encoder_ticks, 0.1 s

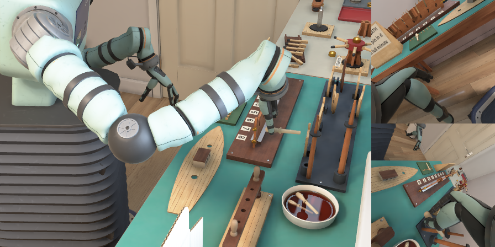R joints 57 56 -22 88 117 -105 -20, 574 -267 160, 15 -16 -98, 16 98 -13, 2, tips 12 28 105, 13 49 106, 6 37 58. L joints -7 12 -21 142 42 -115 60, 292 143 -20, -23 -14 -96, -97 9 22, 81, tips 13 10 103, 18 -89 104, 3 -90 105. Torso joints 176. Base. Camera 407 -1182 764, -2 84 -54, 100 1 -1
2700,2684,1802,3052,3384,859,1822,2,12,28,105,13,49,106,6,37,58,1963,2182,1812,3664,2530,737,2736,81,13,10,103,18,-89,104,3,-90,105,176,0,0,2048

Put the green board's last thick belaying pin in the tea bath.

2702,2712,1815,2968,3427,819,1733,0,13,34,103,14,43,104,6,36,58,1963,2182,1812,3663,2530,738,2736,81,13,10,103,18,-89,104,3,-90,105,176,0,0,2048
